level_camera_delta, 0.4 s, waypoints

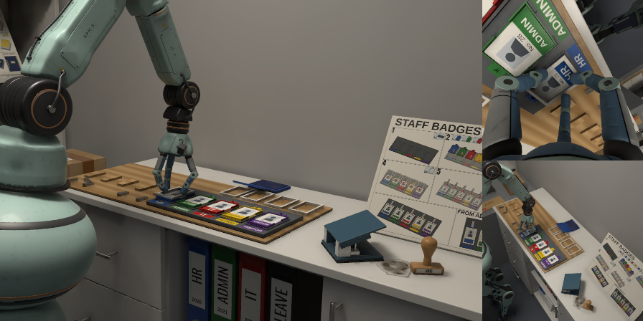R -179 425 1472, -10 99 -12, -97 -7 25, 44, tips 0 -35 146, 19 11 143, -25 21 146. Base. Camera 477, 0 23 97, 100 -2 0

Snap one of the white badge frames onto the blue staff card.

R500502500500500500485t500508498i499500500m506489497 B500500500
